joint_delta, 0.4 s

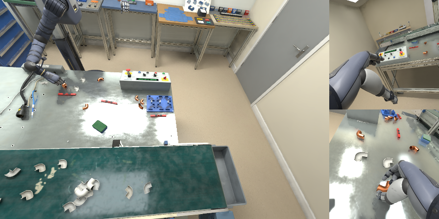R joints -42 1 83 92 83 -81 -53, 3 -534 43, 17 30 -94, 88 -47 0, 19, tips 15 23 124, 15 70 126, 6 44 74, -10 40 66, -22 39 60. L joints 41 57 -31 92 127 -71 -48, 502 220 328, -11 -57 -82, -37 78 -50, 96, tips 15 12 123, 21 -106 124, 4 -106 125, -13 -107 122, -28 -104 102. Torso joints 760. Base. Camera 682 -1477 1011, 16 54 -83, 99 -10 13

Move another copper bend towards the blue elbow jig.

R515503487462489518468499t500500500i500500500m500499500r500500499l500500500 Li500500500m500500500
